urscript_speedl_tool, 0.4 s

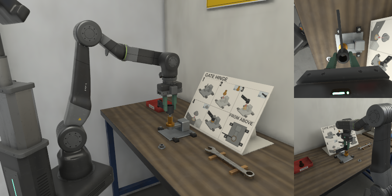R 91 365 1048, -1 100 1, 90 0 43, 36. Base. Camera 507, -1 29 96, 100 5 0

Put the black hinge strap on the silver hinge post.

speedl(in_tool([-0.001, 0.002, 0.057, -0.01, 0.01, 0.00]), a=5)
rq_move(194)
set_base([0.000, 0.000, 0.000])
